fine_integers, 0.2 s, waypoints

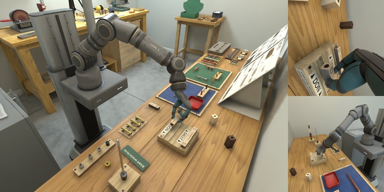R 602 37 75, -11 -59 -80, 99 2 -15, 7, tips 13 25 104, 13 52 105, 6 38 54. Base. Camera 807 -415 552, -51 61 -60, 77 63 -1
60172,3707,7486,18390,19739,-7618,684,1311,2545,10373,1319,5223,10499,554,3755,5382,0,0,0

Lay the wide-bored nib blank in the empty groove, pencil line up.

61017,3688,7169,18310,19740,-7682,0,1371,3040,10243,1388,4715,10362,553,3757,5372,7,2,1
